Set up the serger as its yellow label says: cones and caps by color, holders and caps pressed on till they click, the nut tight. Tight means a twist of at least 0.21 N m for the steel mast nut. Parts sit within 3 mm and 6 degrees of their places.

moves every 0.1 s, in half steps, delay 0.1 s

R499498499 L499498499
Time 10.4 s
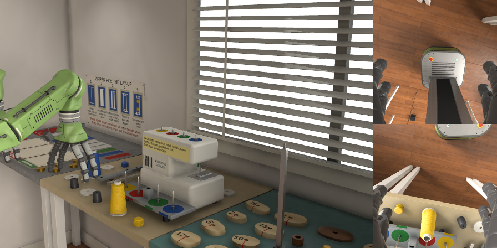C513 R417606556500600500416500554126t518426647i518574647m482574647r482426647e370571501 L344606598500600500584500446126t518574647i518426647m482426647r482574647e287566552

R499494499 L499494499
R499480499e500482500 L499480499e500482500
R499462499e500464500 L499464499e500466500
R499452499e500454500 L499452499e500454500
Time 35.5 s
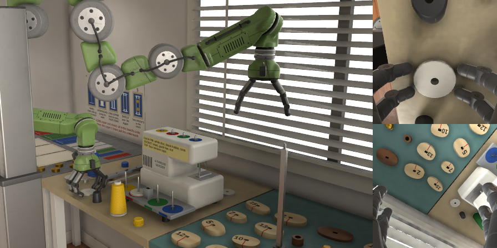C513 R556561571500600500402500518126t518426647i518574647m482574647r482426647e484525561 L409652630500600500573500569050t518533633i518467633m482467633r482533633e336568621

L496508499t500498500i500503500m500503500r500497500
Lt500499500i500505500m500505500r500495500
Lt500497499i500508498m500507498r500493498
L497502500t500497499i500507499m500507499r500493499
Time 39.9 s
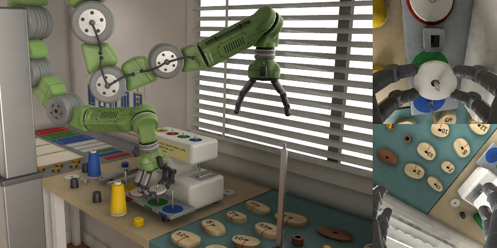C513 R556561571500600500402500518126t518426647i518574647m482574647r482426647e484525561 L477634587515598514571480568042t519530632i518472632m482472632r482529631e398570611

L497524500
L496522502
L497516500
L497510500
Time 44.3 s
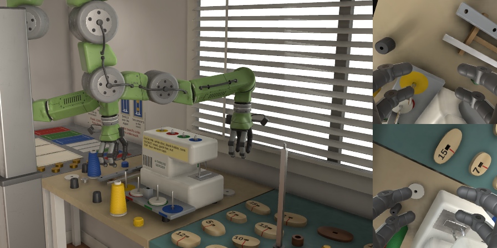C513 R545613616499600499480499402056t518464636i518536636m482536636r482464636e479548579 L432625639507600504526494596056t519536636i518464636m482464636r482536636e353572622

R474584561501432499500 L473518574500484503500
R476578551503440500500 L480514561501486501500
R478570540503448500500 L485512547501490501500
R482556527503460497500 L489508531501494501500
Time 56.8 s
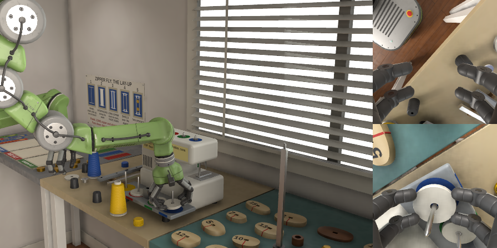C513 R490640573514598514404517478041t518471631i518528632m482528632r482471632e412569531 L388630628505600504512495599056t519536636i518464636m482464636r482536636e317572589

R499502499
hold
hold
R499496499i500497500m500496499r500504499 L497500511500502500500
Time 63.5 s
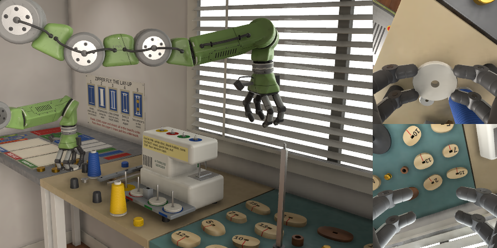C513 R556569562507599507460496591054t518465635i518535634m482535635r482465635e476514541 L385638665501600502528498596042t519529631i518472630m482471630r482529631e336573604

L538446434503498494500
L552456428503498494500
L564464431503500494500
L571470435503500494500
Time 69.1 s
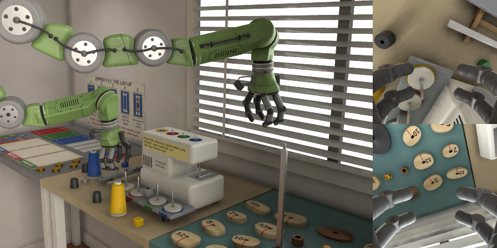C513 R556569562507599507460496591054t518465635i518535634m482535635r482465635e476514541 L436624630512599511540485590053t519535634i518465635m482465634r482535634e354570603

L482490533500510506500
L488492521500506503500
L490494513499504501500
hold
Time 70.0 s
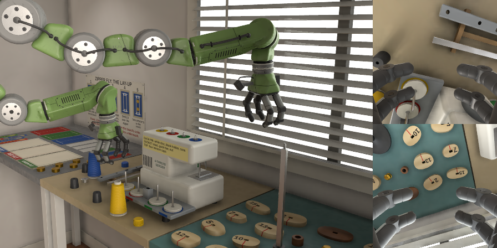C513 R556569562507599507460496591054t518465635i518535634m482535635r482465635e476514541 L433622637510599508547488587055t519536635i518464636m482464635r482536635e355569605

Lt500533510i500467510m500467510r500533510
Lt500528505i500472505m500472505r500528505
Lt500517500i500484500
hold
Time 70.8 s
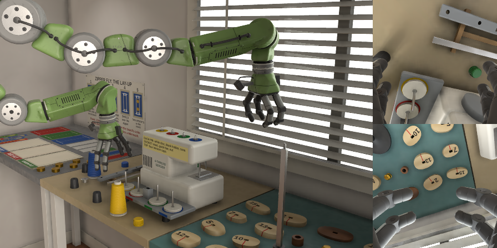C513 R556569562507599507460496591054t518465635i518535634m482535635r482465635e476514541 L433622637510599508547488587126t519574646i518426646m482426647r482574647e354569605

L481494520t500488500i500512500m500511500r500489500
L475492529499500501500t500492499i500511499m500510499r500490499
L467490537499500501500t500494500i500511500m500510499r500490499
L460488548499502501500t500495500i500512500m500511500r500489500
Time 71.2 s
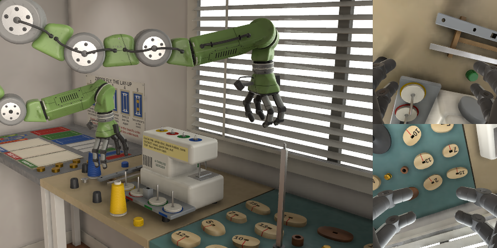C513 R556569562507599507460496591054t518465635i518535634m482535635r482465635e476514541 L429621642509599508548489587101t518559646i518441647m482440647r482560647e352569606

L454486553499502504500t500495500i500513500m500512500r500488500
L449486559t500494500i500512500m500512500r500488500
L448486563497502503500t500493500i500512500m500512500r500488500
L449486565497502503500t500492500i500512500m500512500r500488500
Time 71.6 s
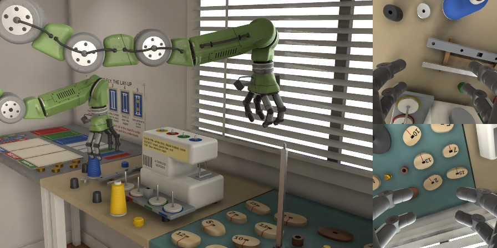C513 R556569562507599507460496591054t518465635i518535634m482535635r482465635e476514541 L419618654507600506549491586080t518552646i518456647m482454647r482546647e350568610

L449488565499502504500t500492500i500512500m500512500r500488500
Re501500501 L446492565t500491500i500512500m500512500r500488500e496484524
Re500494500 L446498565499502504500t500491500i500512500m500512500r500488500e497490511
L448506563t500489500i500511500m500512500r500488500
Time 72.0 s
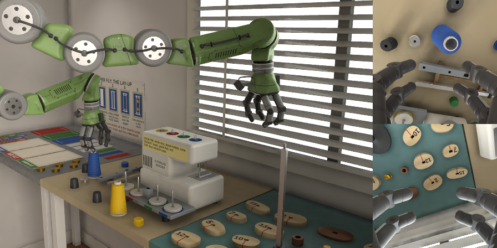C513 R556569562507599507460496591054t518465635i518535634m482535635r482465635e476514541 L408616669505600504551493586056t518542646i518469647m482468647r482532647e348566614

L450514563497502503500t500488500i500505500m500505500r500495500
L455524562497502503500t500488500i500504500m500505500r500495500
L460534556499500504500t500488500m500503500r500497500
L467540546499500504500t500498499i500507498m500507498r500493498
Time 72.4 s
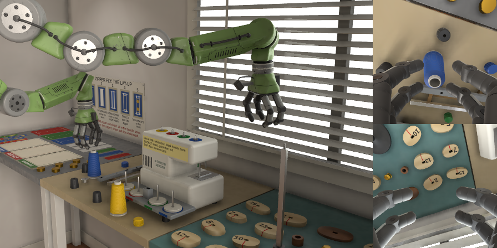C513 R556569562507599507460496591054t518465635i518535634m482535635r482465635e476514541 L398621682503600502552497585034t518527647i518477647m482476647r482524647e349565621

L477542536t500499500i500501500m500502500r500498500
L484540526500500503500t500499500i500501500m500501500r500499500
L489534517t500494499i500504499m500504499r500496499
L493528510t500499500i500498500m500499500r500501500
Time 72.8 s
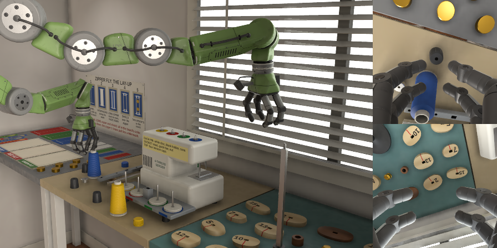C513 R556569562508599507460496591054t518465635i518535634m482535635r482465635e476514541 L394630690500600500553499585028t518524646i518480646m482479646r482521646e350565626

L494522506500500500500t500499500i500501500m500501500r500499500
L496514504t500500501i500496501m500497501r500503501
L497506503i500498501
hold
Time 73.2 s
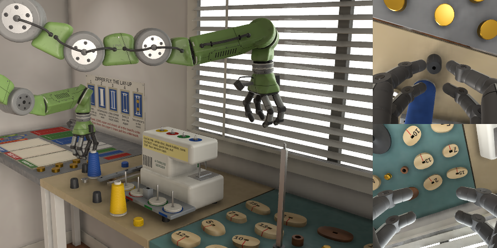C513 R556569562507599507460496591054t518465635i518535634m482535635r482465635e476514541 L393634691500600500553500585026t518522646i518480646m482480646r482520646e350566627

hold
hold
L497514497
L496528496
L496538496
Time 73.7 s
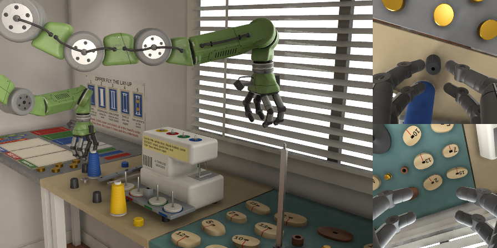C513 R556569562507599507460496591054t518465635i518535634m482535635r482465635e476514541 L393637691500600500553500585026t518521647i518479647m482479647r482521647e350567627

L497540497500500500500
L497532500
L497520500
L497508500
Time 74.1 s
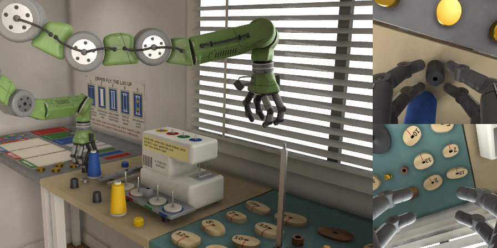C513 R556569562507599507460496591054t518465635i518535634m482535635r482465635e476514541 L393644691500600500553500585026t518521647i518479647m482479647r482521647e350567627

hold
hold
hold
L497502500t500497500i500503500m500503500r500497500
L497504500499498499500t500495500i500505500m500505500r500495500
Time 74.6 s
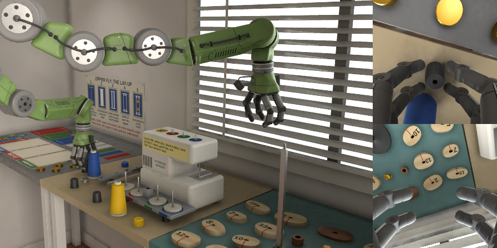C513 R556569562507599507460496591054t518465635i518535634m482535635r482465635e476514541 L393645691500600500553500585026t518521647i518479647m482479647r482521647e350568627

Lt500495500i500505500
L499502499500500500500t500495500i500505500m500505500r500495500
Lt500495500i500505500m500505500r500495500
Lt500495500i500505500m500505500r500495500
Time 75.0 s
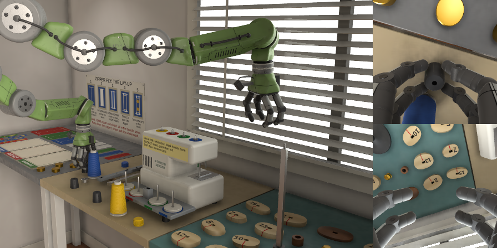C513 R556569562507599507460496591054t518465635i518535634m482535635r482465635e476514541 L393646691500600500552500585015t518515647i518484647m482484647r482516647e351568628

Lt500495500i500505500m500505500r500495500
Lt500498499i500504499m500503499r500497499
L497500500t500495498i500508497m500508497r500492497
Lt500492496i500513494m500513494r500487494
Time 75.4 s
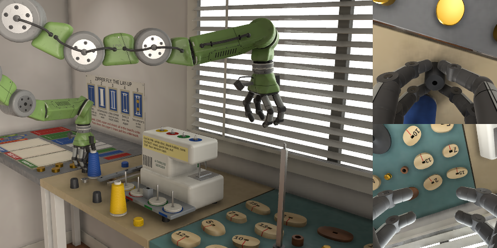C513 R556569562507599507460496591054t518465635i518535634m482535635r482465635e476514541 L393646691500600500552500585006t518511646i518489647m482488647r482512647e351568628

L497496500t500491496i500513494m500514494r500487494
L497490500
L499484499m500510495
L497476497
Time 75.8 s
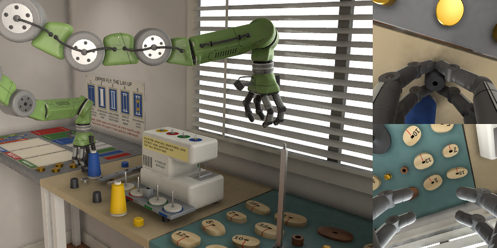C513 R556569562507599507460496591054t518465635i518535634m482535635r482465635e476514541 L393645691500600500552500585000t519508645i518492645m482492645r482509645e350567627

L497464497
L496452496500498500500
L495434487500496500500
L497422477500494500500
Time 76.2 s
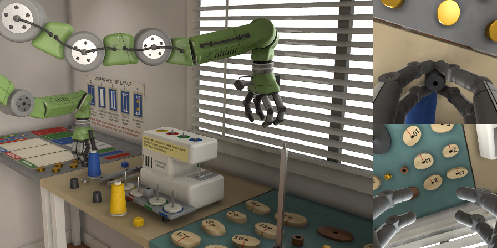C513 R556569562507599507460496591054t518465635i518535634m482535635r482465635e476514541 L393636690500600500551500586000t519508645i518492645m482492645r482509645e349567625

L502416460500490500500
L510416446497486500500
L524426432497484500500
L538440423499482501500
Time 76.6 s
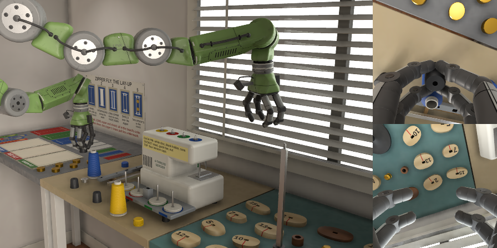C513 R556569562507599507460496591054t518465635i518535634m482535635r482465635e476514541 L395618680501600501544499590000t519508645i518492645m482492645r482509645e347565618

L549458420499482501500
L558474417497484500500
L563486417497486500500
L566492419497486500500
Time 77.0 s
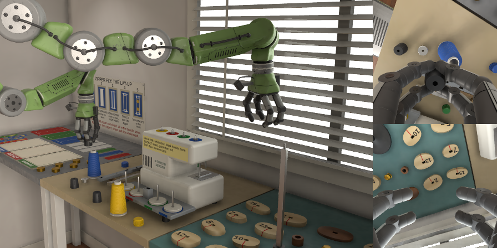C513 R556569562507599507460496591054t518465635i518535634m482535635r482465635e476514541 L406610663500600501532499595000t519508645i518492645m482492645r482509645e349564612

L568496421499486499500
L569500419499486499500
L571502421499486499500
L569506422499486499500
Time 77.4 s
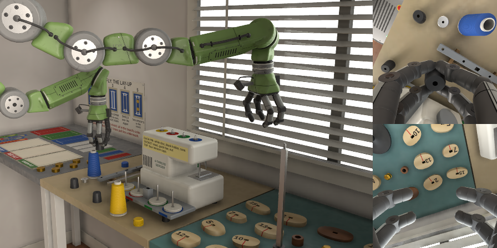C513 R556569562508599507460496591054t518465635i518535634m482535635r482465635e476514541 L422610645500600500522500598000t519508645i518492645m482492645r482509645e356565609

L569510425499486499500
L566512428499486499500
L558514437499486499500
L548516444499488499500
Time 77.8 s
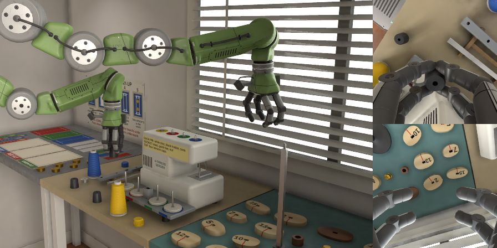C513 R557569562508599507460496591054t518465635i518535634m482535635r482465635e476514541 L437612629499600500511500599000t519508645i518492645m482492645r482509645e366564606

L537518455500490497500
L528518468500492497500
L515516481499494499500
L507510490499496499500
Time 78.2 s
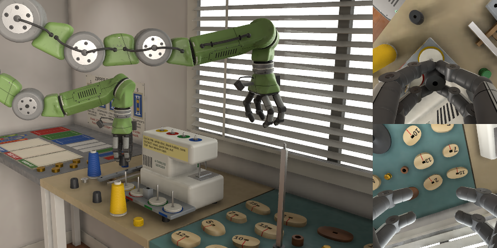C513 R557569562508599507460496591054t518465635i518535634m482535635r482465635e476514541 L445616620500600500504500600000t519508645i518492645m482492645r482509645e370564604

L501504496
L499500499
L497498500
hold
hold
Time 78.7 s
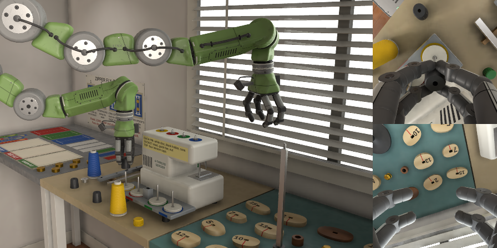C513 R556569562507599507460496591054t518465635i518535634m482535635r482465635e476514541 L446617619500600500502500600000t519508645i518492645m482492645r482509645e371564604

L494502500
L494506500
L494510500
L497512500
L497520500
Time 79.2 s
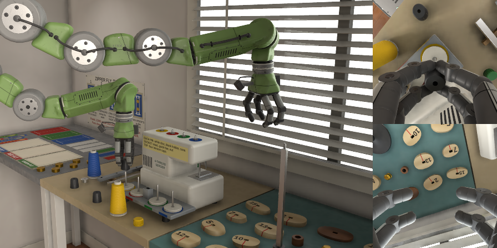C513 R556569562507599507460496591054t518465635i518535634m482535635r482465635e476514541 L446619619500600500503500600000t519508645i518492645m482492645r482509645e370565604

L496526499
L497528500
L497528500
L496528502
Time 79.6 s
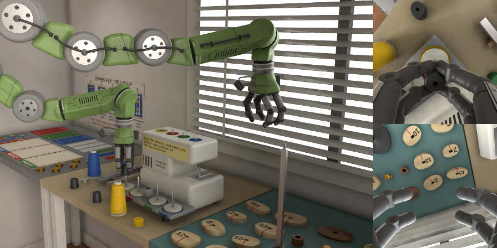C513 R557569562507599507460496591054t518465635i518535634m482535635r482465635e476514541 L446625619500600500503500600000t519508645i518492645m482492645r482509645e370566604

L496528502
L496526502
L494526500
L494528500
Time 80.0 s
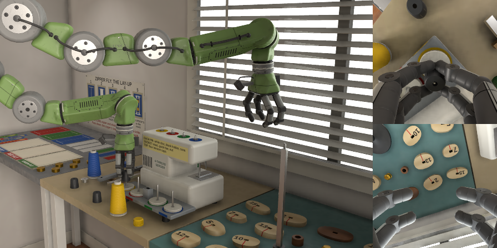C513 R556569562508599507460496591054t518465635i518535634m482535635r482465635e476514541 L446631619500600500503500600000t519507645i518492645m482492645r482509645e370567604

L494526500
L494528503501500501500
L494530503
L494524503
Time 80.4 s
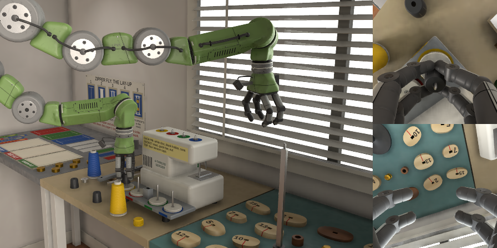C513 R556569562508599507460496591054t518465635i518535634m482535635r482465635e476514541 L446633619501600500503500600000t519506644i518492645m482492644r482509645e370567604

L493516502
hold
hold
hold
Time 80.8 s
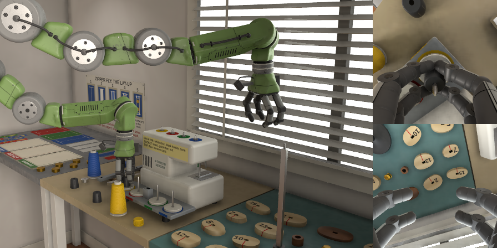C513 R556569562508599507460496591054t518465635i518535634m482535635r482465635e476514541 L446635619501600500502500600000t519506644i518492645m482492644r482509645e370568604

hold
L496508502t499497498i500509496m500508497r500491496
L497504500500500500500t499505501i500500499m500499500r500500499
L497500500t499513502i500490501m500489502r500510501
L497498500t499515503i500486502m500485503r500514502
L497496500t500514502i500485502m500484502r500515502
L497492500t500506500i500491501m500491501r500508501
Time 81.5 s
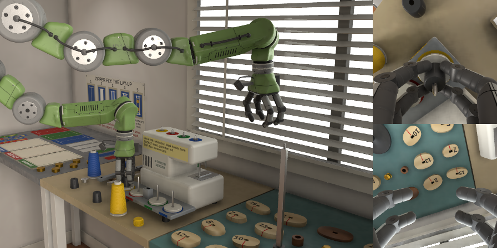C513 R557569562507599507459496591054t518465635i518535634m482535635r482465635e476514541 L446635619500600500502500600021t518519646i518482646m482482646r482518646e370568604

L496484499t500502500i500497500m500497500
L494478500r500499500
L494466500m500501500r500499500
L490454502500502500500
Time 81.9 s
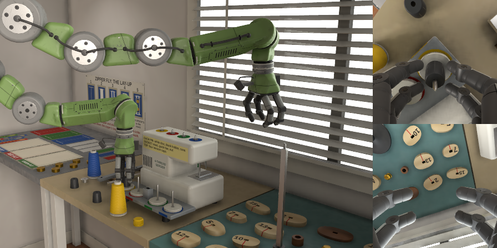C513 R556569562507599507460496591054t518465635i518535634m482535635r482465635e476514541 L446631619500600500502500600030t518523647i518477646m482477646r482523646e369567604

L475448503500506500500
L456450508500512500500
L437462517500518500500
L420478529500522500500
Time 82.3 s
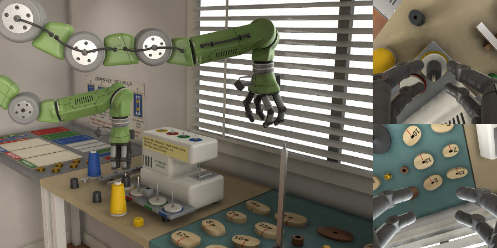C513 R557569562507599507460496591054t518465635i518535634m482535635r482465635e476514541 L440621620501600500509500600030t518523647i518477646m482477646r482522646e362568603

L409496540500522503500
L406508546500524503500
L406516549500524503500
L406520551501524501500
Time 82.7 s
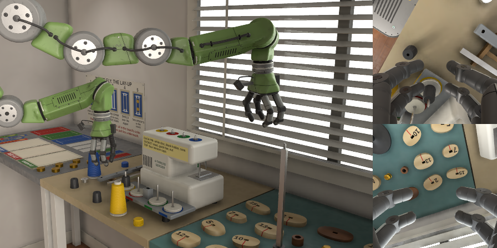C513 R556569562507599507460496591054t518465635i518535634m482535635r482465635e476514541 L421620629501600500526500597030t518523647i518477646m482477646r482522646e347571603

L409526551501524501500
L413530550501522501500
L424534541500520503500
L437536534501518501500
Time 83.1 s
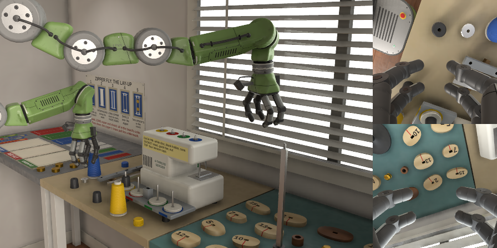C513 R556569562507599507460496591054t518465635i518535634m482535635r482465635e476514541 L402626640501600500542500591030t518523647i518477646m482477646r482522646e335573600

L455534526501514501500
L468532519501512501500
L480524512500508500500
L489516506500504500500
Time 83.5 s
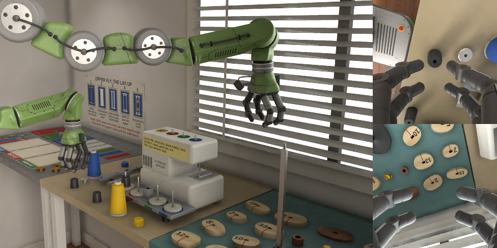C513 R556569562507599507460496591054t518465635i518535634m482535635r482465635e476514541 L394633645500600500551500586030t518523647i518477646m482477646r482522646e332574598

L493508502
hold
hold
hold
